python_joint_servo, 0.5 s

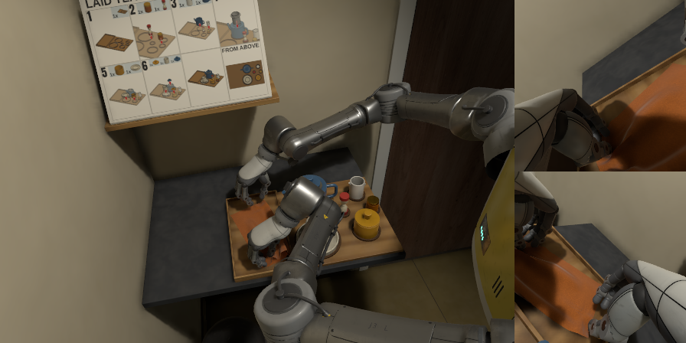R joints 34 59 -43 105 62 -52 7, 653 -306 933, 0 0 -100, 79 61 0, 24, tips 15 30 134, 25 71 135, 7 71 135, -11 71 131. L joints 71 5 -89 87 40 -103 131, 581 -125 907, 1 3 -100, -85 -53 -2, 7, tips 17 -38 135, 25 -62 136, 7 -62 135, -11 -63 131. Torso joints 814. Base. Camera 368 418 1744, 26 -70 -67, -96 -25 -11
right.servo_j([0.598, 1.038, -0.752, 1.826, 1.076, -0.912, 0.122])
right.gripper.move(0.024)
right.move_thumb(0.015, 0.030, 0.134)
right.move_index(0.025, 0.071, 0.135)
right.move_middle(0.007, 0.071, 0.135)
right.move_ring(-0.011, 0.071, 0.131)
left.servo_j([1.240, 0.087, -1.561, 1.516, 0.707, -1.792, 2.282])
left.gripper.move(0.007)
left.move_thumb(0.017, -0.038, 0.135)
left.move_index(0.025, -0.062, 0.136)
left.move_middle(0.007, -0.062, 0.135)
left.move_ring(-0.011, -0.063, 0.131)
torso.move(0.814)
base.move(0.000, 0.000, 0.000)

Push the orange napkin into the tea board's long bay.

right.servo_j([0.599, 1.037, -0.752, 1.823, 1.078, -0.912, 0.120])
right.move_thumb(0.015, 0.031, 0.134)
left.servo_j([1.251, 0.129, -1.587, 1.519, 0.675, -1.703, 2.193])
left.move_thumb(0.016, -0.040, 0.135)
left.move_index(0.025, -0.064, 0.136)
